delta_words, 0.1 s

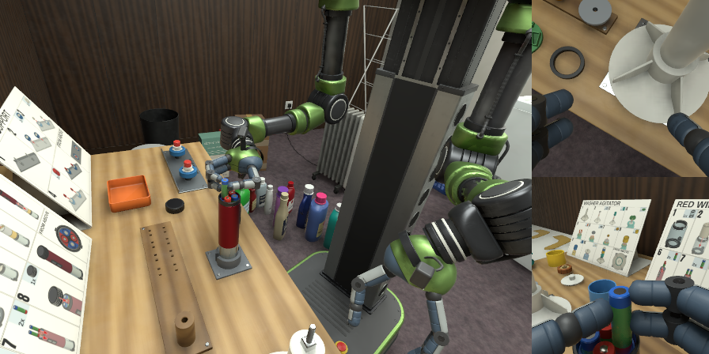R -59 352 518, -30 6 -95, -95 -5 30, 9, tips 0 -13 128, 12 14 130, -12 13 130. L 202 403 246, -33 85 -41, -78 0 62, 69, tips 0 44 146, 12 -43 147, -12 -43 147. Base. Camera 573, 4 52 85, 100 -8 0

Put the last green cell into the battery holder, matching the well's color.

R down 4 close 9t500506497i500495498m500494498 L right 0 open 1t500500500i500500500m500500500 B500500500
